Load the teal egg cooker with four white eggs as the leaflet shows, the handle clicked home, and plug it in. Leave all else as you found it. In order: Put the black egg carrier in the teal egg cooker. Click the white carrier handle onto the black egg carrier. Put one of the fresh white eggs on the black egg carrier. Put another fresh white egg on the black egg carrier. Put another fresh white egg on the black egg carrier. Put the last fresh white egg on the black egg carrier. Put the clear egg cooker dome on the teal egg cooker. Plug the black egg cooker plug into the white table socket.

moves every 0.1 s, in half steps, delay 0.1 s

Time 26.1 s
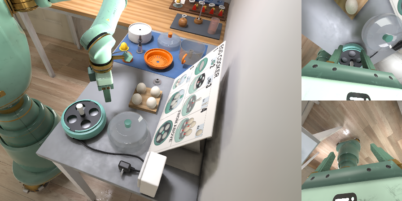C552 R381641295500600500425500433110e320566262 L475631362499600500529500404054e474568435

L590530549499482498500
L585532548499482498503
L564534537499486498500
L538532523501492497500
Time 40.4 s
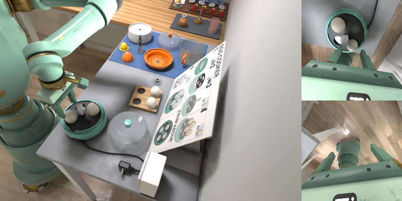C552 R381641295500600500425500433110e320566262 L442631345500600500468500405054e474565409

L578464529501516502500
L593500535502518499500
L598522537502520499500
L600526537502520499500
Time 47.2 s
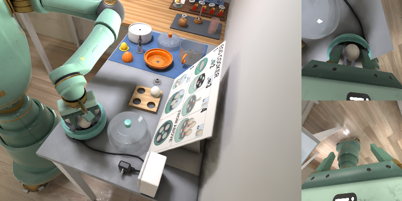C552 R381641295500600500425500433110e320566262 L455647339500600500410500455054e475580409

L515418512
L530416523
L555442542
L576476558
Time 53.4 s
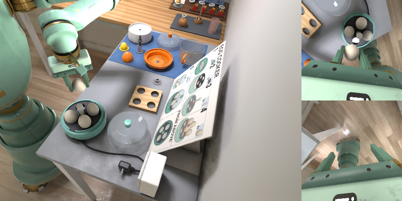C552 R381641295500600500425500433110e320566262 L449623358501600500410501456042e475567426

L491580499
L496560501
L498532501
hold
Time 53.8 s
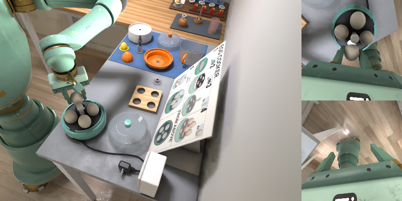C552 R381641296500600500425500433110e320566262 L445638357500600501410500456042e476575423

hold
hold
hold
L501518502
L503534503
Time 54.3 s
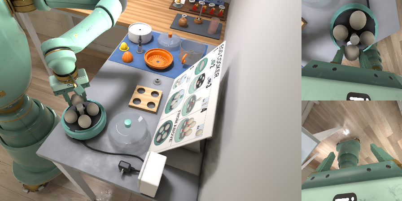C552 R381641295500600500425500433110e320566262 L445640357500600500410500456042e476576423

L503536503
L501526502500500500512
L498514501
hold
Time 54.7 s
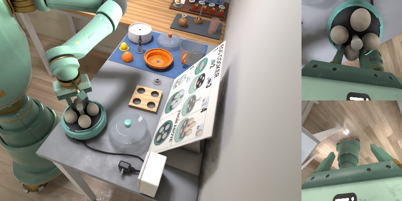C552 R381641296500600500425500433110e320566262 L446646357500600500410500456051e476580423

L500500500
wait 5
L499500503
hold
hold
hold
L500472500
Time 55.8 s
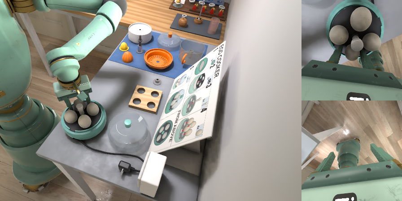C552 R381641296500600500425500433110e320566262 L446647358500600500410500456054e475580423

L502442499
L513420493
L528412488
L555432476
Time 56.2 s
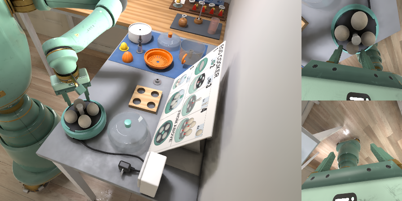C552 R381641296500600500425500433110e320566262 L447637357500600500410500456054e476575424

L579460466500498500497
L593486458
L597502457499500498500
L599508456
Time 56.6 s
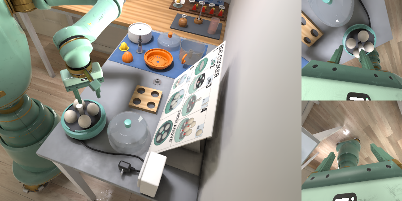C552 R381641296500600500425500433110e320566262 L462627350499600500411499455051e476570422

L599510456501500497497
L599510456
L595512458
L572520470
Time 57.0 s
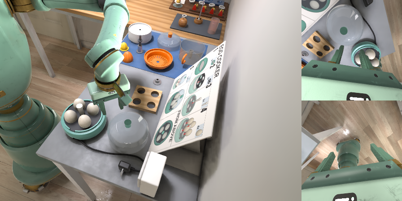C552 R381641296500600500425500433110e320566262 L483629341499600501411499455048e475573413

L543528483499500496500
L519522493
hold
hold
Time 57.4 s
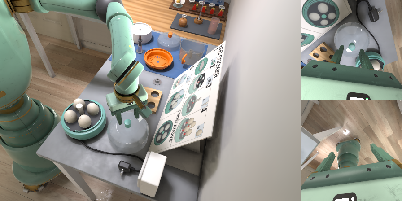C552 R381641295500600500425500433110e320566262 L493633336499600501411500455048e475576406

hold
L496524501
L495546504
L495544504
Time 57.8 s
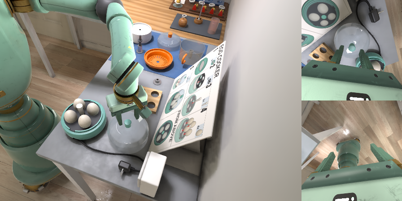C552 R381641295500600500425500433110e320566262 L493635336500600500411500455048e475577407

L496526501
L498512501
hold
hold
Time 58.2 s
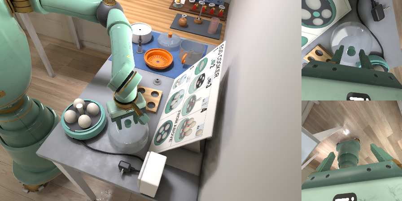C552 R381641295500600500425500433110e320566262 L493642337500600500411500455048e474580407

L500498500500500500460
L500500500500500500460
L498500501500500500461
hold
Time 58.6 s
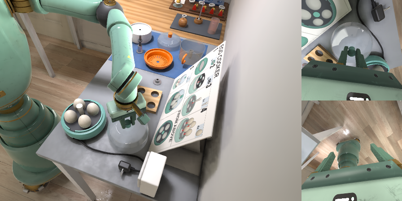C552 R381641295500600500425500433110e320566262 L493642336500600500411500455024e474580407

hold
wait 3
L500472500
L498440501
L489410504500502500500
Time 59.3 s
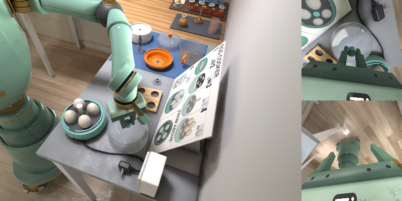C552 R381641295500600500425500433110e320566262 L493640337500600500411500455024e474580407

L473400508500504500500
L452404513500508500500
L433416520501512502500
L417430523501514502500
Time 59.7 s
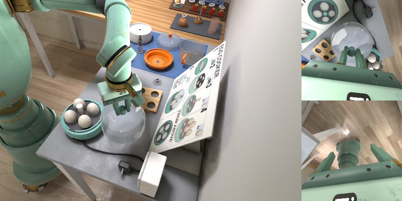C552 R381641295500600500425500433110e320566262 L487621338501600500409501458024e475570410

L408440527501516502500
L402446529501516502500
L401452527501518502500
L401476527503518501500
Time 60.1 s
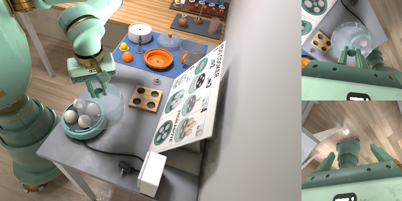C552 R381641295500600500425500433110e320566262 L471609343501600499406501467024e475562416

L409508526503516501500
L438552518501510502500
L469584509
L489586504501502502500
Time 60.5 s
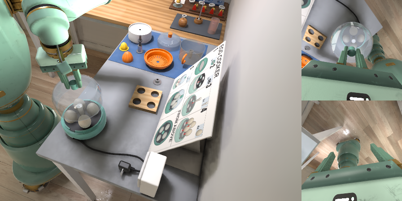C552 R381641295500600500425500433110e320566262 L451609348501600500402501479024e475560417

L496566501
L498536501
hold
hold
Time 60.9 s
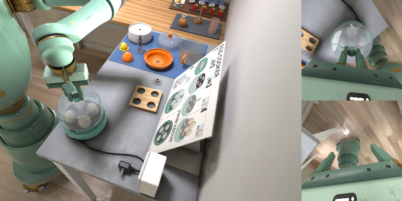C552 R381641295500600500425500433110e320566262 L450624348500600501402500479024e476569416

hold
L499512503
L497526503
L497528503
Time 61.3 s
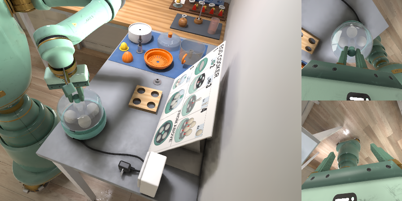C552 R381641295500600500425500433110e320566262 L450626349500600501402500479024e476569417

L498520501
L498510501
hold
hold
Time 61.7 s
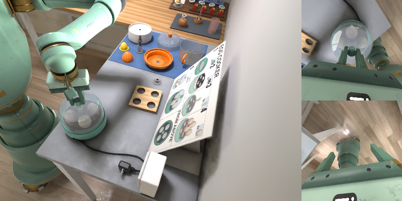C552 R381641295500600500425500433110e320566262 L450630349500600501402501479024e476572417

hold
L500502500501500502524
hold
hold
hold
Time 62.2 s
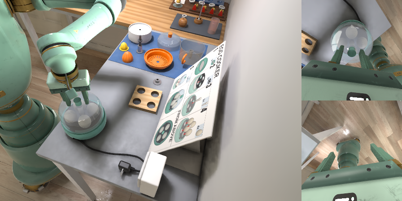C552 R381641295500600500425500433110e320566262 L450630349500600501402500479048e476572417

L498484501
L500460500
L509440490496504499500
L527434474494510500500
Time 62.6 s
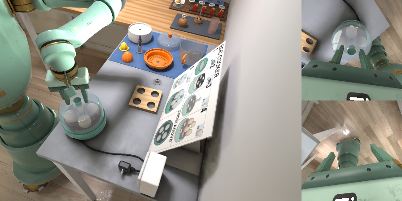C552 R381641295500600500425500433110e320566262 L450626349500600501402500479048e476570417

L545458454491516499503
L559502439487522500500
L564538435485524501500
L566550434485524501500
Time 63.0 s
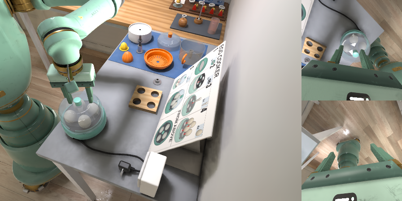C552 R381641295500600500425500433110e320566262 L458618340499600494400498491051e475569414

L566550434483524500500
L565552432483524500500
L565552432482524498503
L565552432484524497500
